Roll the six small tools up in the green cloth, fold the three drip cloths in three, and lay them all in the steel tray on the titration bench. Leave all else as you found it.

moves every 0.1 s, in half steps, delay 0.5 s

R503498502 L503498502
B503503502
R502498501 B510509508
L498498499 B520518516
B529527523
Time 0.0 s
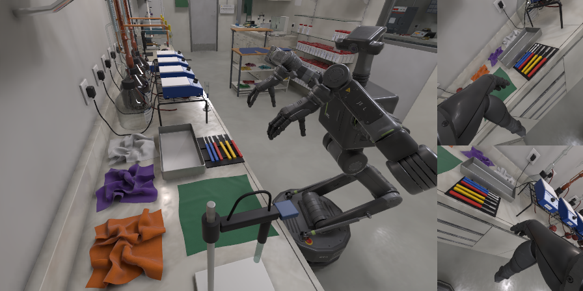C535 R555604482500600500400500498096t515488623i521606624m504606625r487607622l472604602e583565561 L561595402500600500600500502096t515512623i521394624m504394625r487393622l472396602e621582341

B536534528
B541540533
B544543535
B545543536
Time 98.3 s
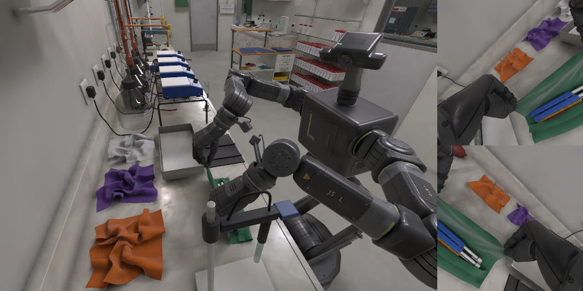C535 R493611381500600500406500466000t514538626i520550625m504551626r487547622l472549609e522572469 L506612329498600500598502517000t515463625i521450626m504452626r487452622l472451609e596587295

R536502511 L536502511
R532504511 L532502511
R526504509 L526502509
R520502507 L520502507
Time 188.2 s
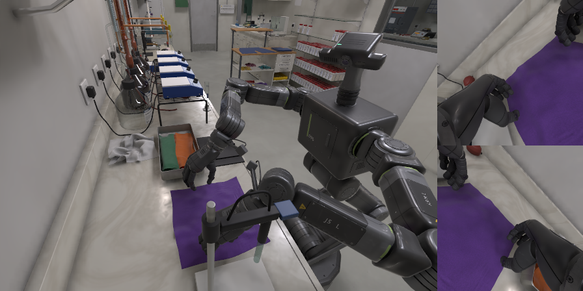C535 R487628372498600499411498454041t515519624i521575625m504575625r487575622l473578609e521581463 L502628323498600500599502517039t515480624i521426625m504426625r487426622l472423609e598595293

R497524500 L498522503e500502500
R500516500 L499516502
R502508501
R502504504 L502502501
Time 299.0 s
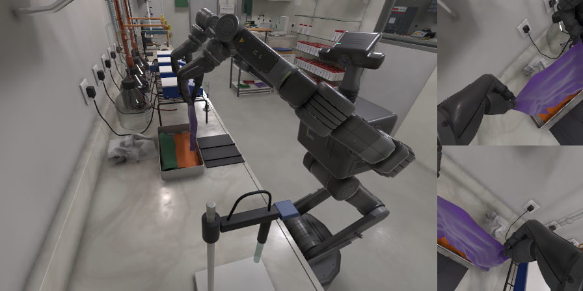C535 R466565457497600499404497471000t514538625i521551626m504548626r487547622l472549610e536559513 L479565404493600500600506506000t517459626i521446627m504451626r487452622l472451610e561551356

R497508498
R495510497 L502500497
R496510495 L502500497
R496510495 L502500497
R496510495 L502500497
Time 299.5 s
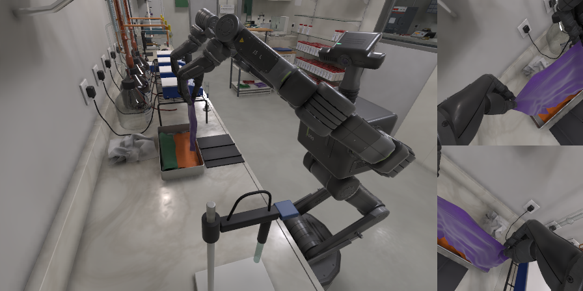C535 R465566457497600499404497471000t514538625i521551626m504548626r487547622l472549610e536559513 L479565404493600500600506506000t517459626i521446627m504451626r487452622l472451610e561551356

R496510495 L501500498
R499508494
R499506494 L503500500
R500504497
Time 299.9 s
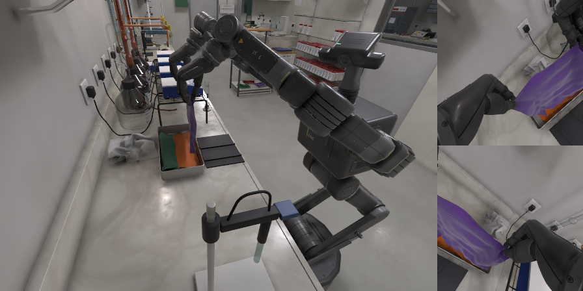C535 R464568456497600499404497471000t514537625i521551626m504548626r487547622l472549610e535561513 L479566404494600500600506506000t517459626i521446627m504451626r487452622l472451610e561551356

hold
hold
hold
hold
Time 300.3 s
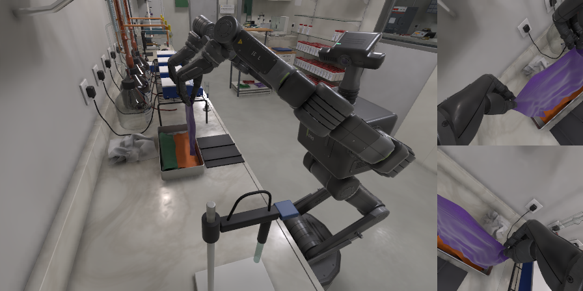C535 R463571455497600499404497471000t514537625i521551626m504548626r487547622l472549610e534562513 L478566404494600500600506506000t517459626i521446627m504451626r487452622l472451610e561551356

hold
hold
R504498498
R506504499 L506504499
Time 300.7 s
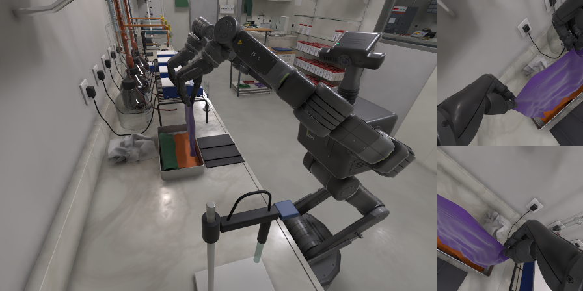C535 R462572455497600499404497471000t514537625i521551626m504548626r487547622l472549610e534562513 L478566404494600500600506506000t517459626i521446627m504451626r487452622l472451610e561551356

R507512500 L510514500
R506518502 L512520501
R507522500 L510522503
R507522500 L509522501
R504520501 L507520500
R498514499 L500514497
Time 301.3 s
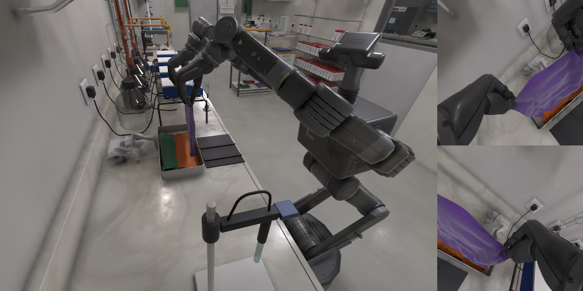C535 R463573455497600499404497471000t514537625i521551626m504548626r487547622l472549610e534562513 L479567404493600500600507506000t517459626i521446627m504451626r487452622l472451610e561551356

R493510495 L491510496
R485508494 L481510492
R480508493500498503500 L475508490500500503500
R479510492 L473508490
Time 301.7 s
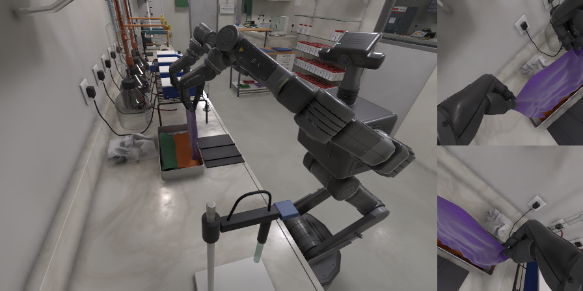C535 R463578455497600499404497471000t514537625i521551626m504548626r487547622l472549610e535565516 L480572405493600500600507506000t517459626i521446627m504451626r487452622l472451610e560553352

R479510492499500502500 L473510490
R479514492498500503500 L474516491500500503500
R479522492 L475522490499500504500
R479528492 L477528491
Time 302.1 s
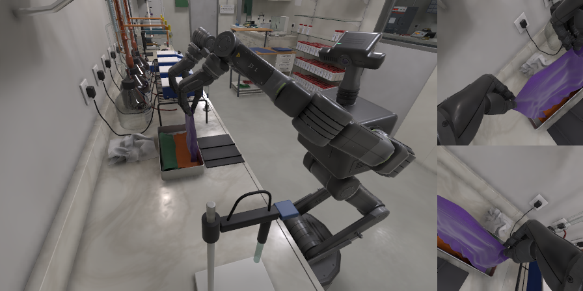C535 R461581455497600499404497471000t514537625i521551626m504548626r487547622l472549610e534567516 L478575404494600500600506506000t517459626i521446627m504451626r487452622l472451610e559555352

R480532493500502503500 L477534491
R483534493 L479534492e495516504
R485530494499500502500 L482532494500500503500
R486528495 L485526494
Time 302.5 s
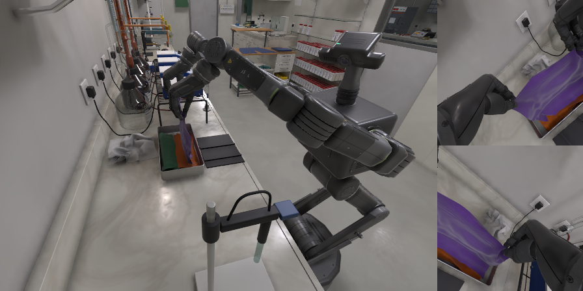C535 R456583454496600499405496470000t514537625i521551626m504548626r487547622l472549610e532568513 L472578402492600500600508506000t517459626i521446627m504451626r487452622l472451610e557558355

R489526495e496506495 L486526492
R491524496 L487526493
R492520497 L489524495
R495522497 L493520495
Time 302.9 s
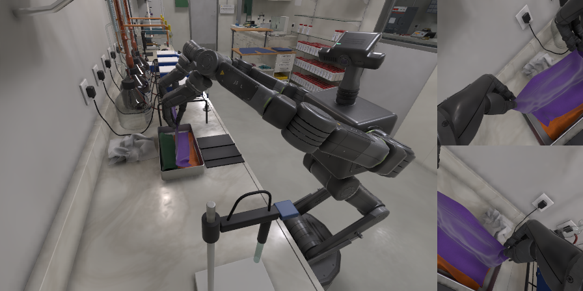C535 R451591452494600498404494471000t514537625i521551626m504548626r487547622l472549610e530571512 L465586401491600500599509506000t517459626i521446627m504451626r487452622l472451610e555562355

R500518497 L496518495
R501508498
L504500498
hold
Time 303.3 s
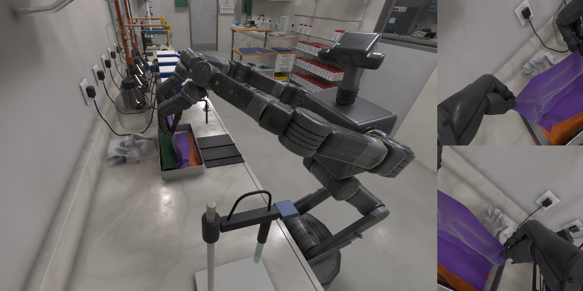C535 R448597451494600498405494471000t514537625i521551626m504548626r487547622l472549610e529573511 L462592400490599500599510506000t517459626i521446627m504451626r487452622l472451610e553566355

hold
hold
hold
hold
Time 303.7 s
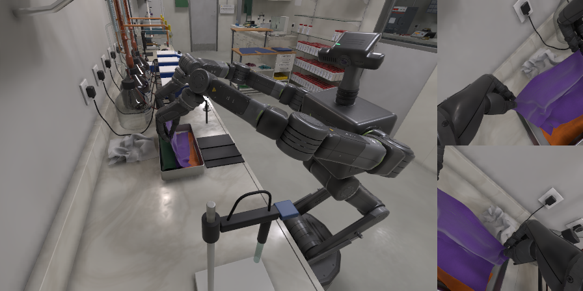C535 R446602451494600498405494471000t514537625i521551626m504548626r487547622l472549610e529575511 L459597399490599500599510506000t517459626i521446627m504451626r487452622l472451610e553568355

hold
hold
hold
R507502500 L507500500
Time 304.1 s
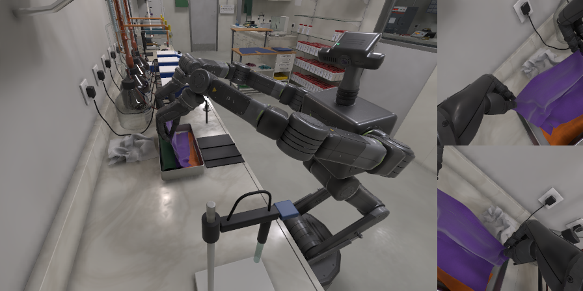C535 R446602451494600498405494471000t514537625i521551626m504548626r487547622l472549610e529575511 L460596399490599500599510506000t517459626i521446627m504451626r487452622l472451610e553568355

R512506501 L512502501
R515510503 L519504501
R518510503 L523506502
R522512504 L525506503
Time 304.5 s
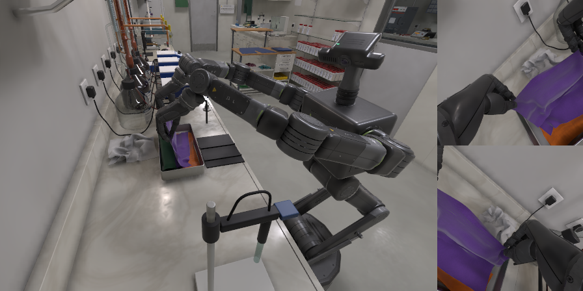C535 R446602451494600498405494471000t514537625i521551626m504548626r487547622l472549610e529575511 L460597399490599500599510506000t517459626i521446627m504451626r487452622l472451610e553568355

R526514504 L526508504500500497500
R530516507501500498500 L531510505
R534516507502500497500 L534512507
R537516507 L534514507500500497500e509496484
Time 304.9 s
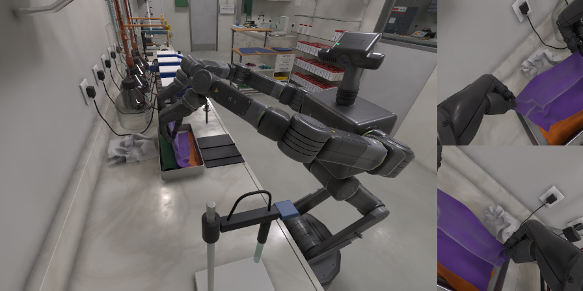C535 R448604452494600498405493471000t514537625i521551626m504548626r487547622l472549610e529576513 L462598400490599500599510506000t517459626i521446627m504451626r487452622l472451610e553568353

R539516508500500497500 L535514506501500496500
R534514507501500496500 L534512507
R531514508 L534514507500500497500
R528514505 L531514505500500497500
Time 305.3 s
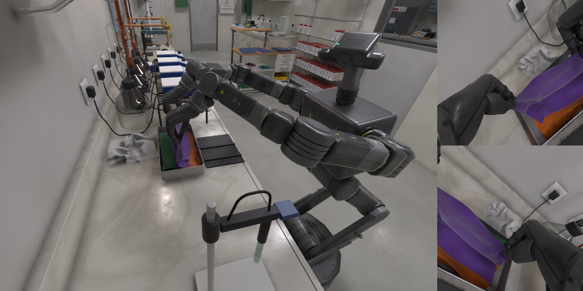C535 R454608453494600498405494471000t514537625i521551626m504548626r487547622l472549610e531578518 L468600401491600500599509506000t517459626i521446627m504451626r487452622l472451610e554568349

R526514504501500498500 L530514507
R525512506 L528514505501500498500
R525512506 L529514504
R525512506 L529514504
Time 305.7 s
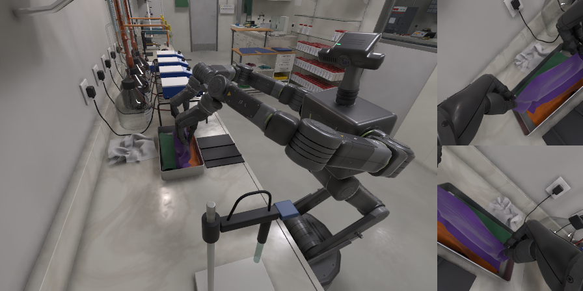C535 R460611455496600499404496471000t514537625i521551626m504548626r487547622l472549610e534579523 L474603403492600500600508506000t517459626i521446627m504451626r487452622l472451610e555567345

R524512505500500497500 L528514505500500497500
R519510504 L525512506
R518508503 L522510504
R516506502 L519508501e503496495
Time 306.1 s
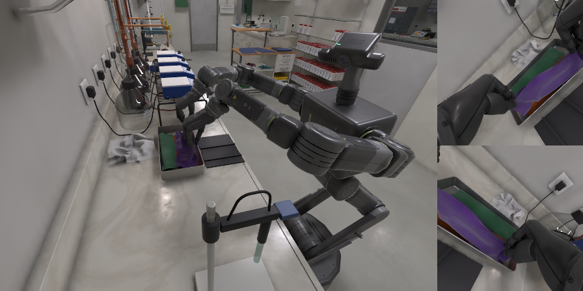C535 R467615457497600499404497471000t514537625i521551626m504548626r487547622l472549610e537581527 L481607405494600500600506506000t517459626i521446627m504451626r487452622l472451610e556568343

R512502501 L514506500
hold
hold
R501498498
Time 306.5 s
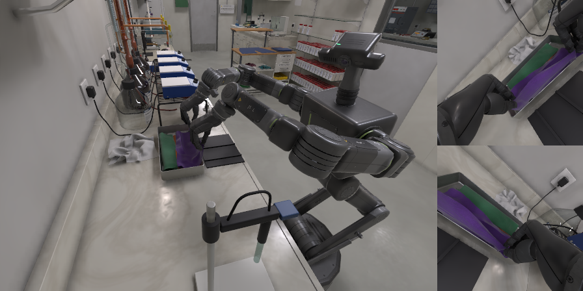C535 R471618458499600499404498471000t514537625i521551626m504548626r487547622l472549610e539582530 L486611407495600500600505506000t517459626i521446627m504451626r487452622l472451610e556569341

hold
hold
R501496498 L500498497
R497496498501500498500 L493502495501500498500
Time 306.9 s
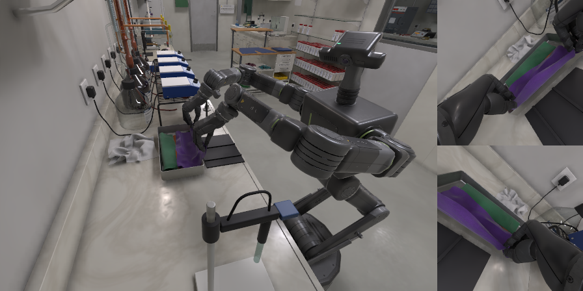C535 R473619458499600499404498471000t514537625i521551626m504548626r487547622l472549610e540583531 L489612407495600500600505506000t517459626i521446627m504451626r487452622l472451610e557568340

R491496496 L487504493
R489496495501500498500 L485506494500502497500
R487498493501500498500 L480506493
R486498492502500497500 L479504492501500498500
R483498493 L474504491
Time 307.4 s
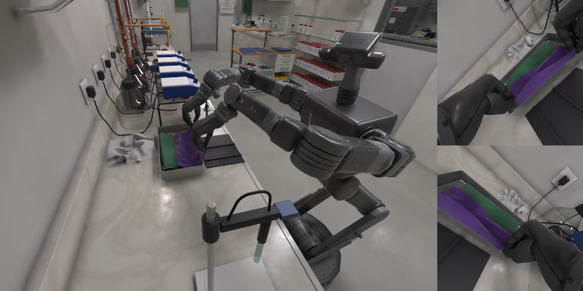C535 R472619458499600499404499471000t514537625i521551626m504548626r487547622l472549610e540583531 L488612407495600500600505506000t517459626i521446627m504451626r487452622l472451610e557569340

R481498492501500498500 L471506492
R481498492500500497500 L471508492498500499500
R481498492500500497500 L473508490
R481500492501500498500 L474510491501500498500
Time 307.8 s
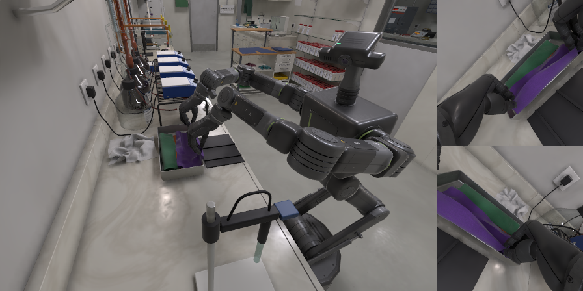C535 R469619457501600500404501471000t514537625i521551626m504548626r487547622l472549610e538582529 L483614406497600500600503505000t517459626i521446627m504451626r487452622l472451610e556570341

R481500492501500498500 L476512493
R484502491501500498500 L476514493500500500500
R485504494501500498500 L477514494500500500500
R487506493502500497500 L482514497
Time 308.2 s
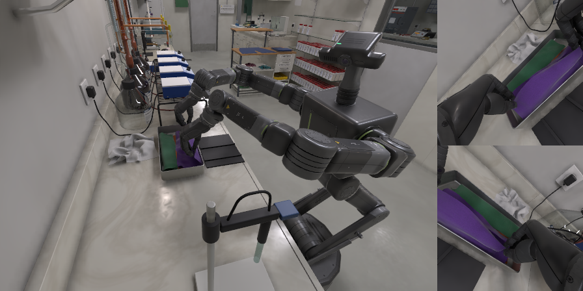C535 R465619456503600501404503471000t514537625i521551626m504548626r487547622l472549610e535582525 L477616404499600500600501506000t517459626i521446627m504451626r487452622l472451610e554573344

R493506495 L488512496500500500500
R500506497501500498500 L495512497e497502508
R503506500501500498500 L500510497
R503506500500500497500 L501508498
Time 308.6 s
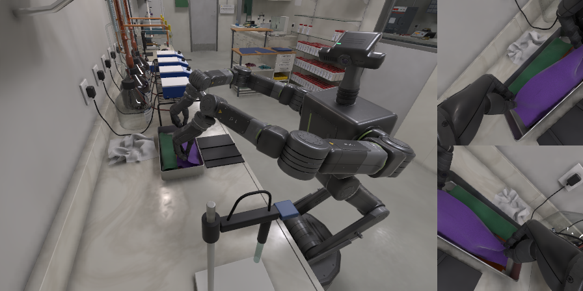C535 R460620454505600502405505471000t514537625i521551626m504548626r487547622l472549610e532582521 L471619403500600500600500505000t517459626i521446627m504451626r487452622l472451610e552576347

R503504500 L503506500
R504502498 L503504500
hold
hold
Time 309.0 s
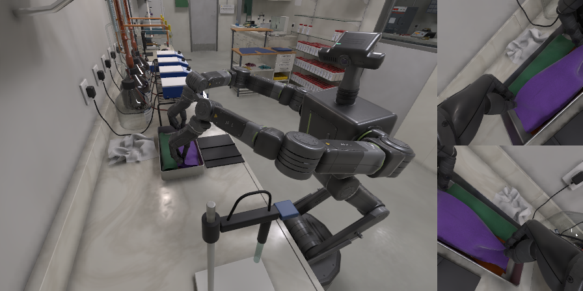C535 R459622454507600503405508471000t514537625i521551626m504548626r487547622l472549610e531582519 L468623402501600500600499505000t517459626i521446627m504451626r487452622l472451610e551578349

R503496500
hold
Rt501512496i499494498m500499499r500502500l500503500 Lt499488496i500508497m500502498r500498500l500498500
R501496498t501505498i500501499m500505499r500507500l500507500 L501496498t499497498i500502499m500497499r500494500l500494500
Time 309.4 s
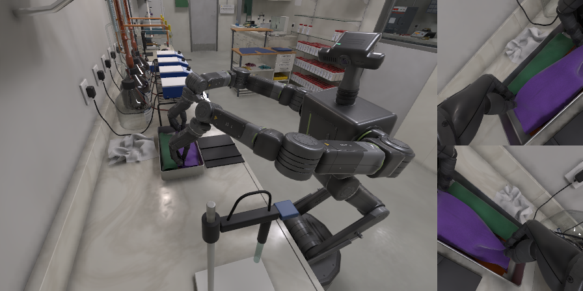C535 R459624454509600502405509471000t514537625i521551626m504548626r487547622l472549610e531583518 L468624402500600500600500505000t517459626i521446627m504451626r487452622l472451610e551579349

Rt501500499i500505500m500509500r500508500l500509500 Lt498503499i500497499m500493499r500492500l500492500
Rt501499499i500507500m500508500r500508500l500506500 Lt498504499m500493500r500492500
Ri500509499m500506500l500504500 Lt499504499i500498499m500494500l500495500
Ri500506499m500502500 Lm500498500
Ri500502499 Lt500501500
Rt500498500i500501500m500502500r500503500l500503500 Lt500503500i500498500m500498500r500498500l500497500
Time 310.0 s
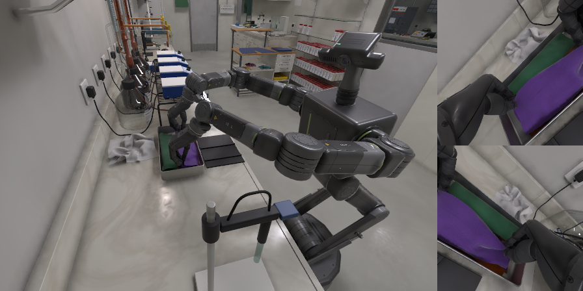C535 R459624454508600502405509471000t514537625i521551626m504550625r487551622l472553610e531583519 L468624402500600500600500505000t516460625i521445627m504449626r487449622l472447609e551579349

R501498498m500502500 L502498497t500502500
R500498497t500497500i500503500m500503500r500504500l500504500 L500498497t500502500i500498500r500497500l500497500
R497498498t500497500 L498498496t500503500i500497500m500497500r500497500l500497500
R492496497t500497500i500503500m500503500r500503500l500503500 L497498498
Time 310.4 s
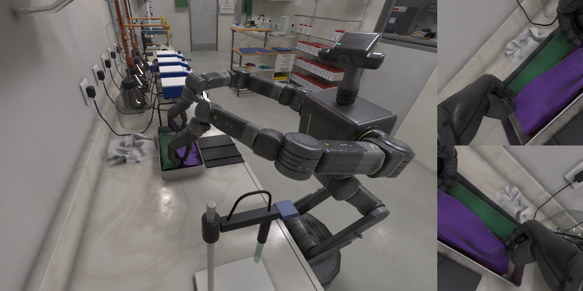C535 R459624454508600502405509471007t515537624i521559625m504557625r487557622l472559610e531583518 L468624402500600500600500505006t515463624i521443625m504443625r487443622l472441609e551579349

R488496496t500497500e495494489 L495498497t500504500i500496500m500496500r500497500l500497500
R486496495t500497500i500503500m500503500r500503500l500503500 L493496495t500502500m500498500
R485496494500500503500 L493496493t500504500i500496500m500497500r500496500l500496500
R485496494 L493494495t500502500
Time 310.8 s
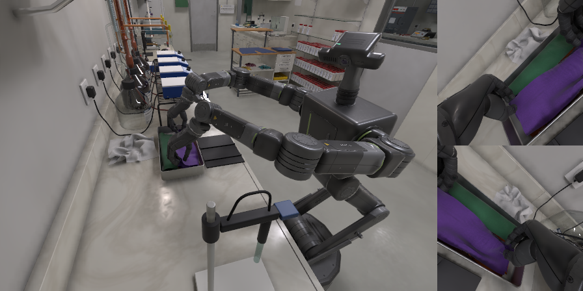C535 R458624454508600502405509471011t515534624i521560625m504560625r487561622l472562610e530583518 L467624402500600500600500505010t515466624i521441625m504441625r487440622l472438609e551579349

R485494494499500504500m500501500 L493494495t500502500m500498500
R485488494498500506500 L496488495500500503500t500502500i500499500m500498500r500498500l500498500
R486484495500500507500 L497484493501500506500i500499500
R488482496499500509500i500499500m500499500r500499500 L499478492500500507500
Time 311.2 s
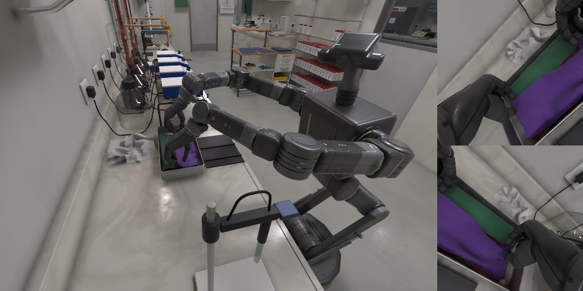C535 R455624453508600502405509471018t515530624i521563625m504563625r487564622l472565610e529582516 L465624401500600500600500505018t515469624i521437625m504437625r487437622l472435609e551579350

R490478493497500508500t501504499 L503474492
R492472494497500508500t500501500l500499500 L506472492499500504500
R493466493499500509500t500503500r500499500 L507468490
R496464492499500509500t500506499i500498500m500499500r500499500l500498500 L509464487500500503500
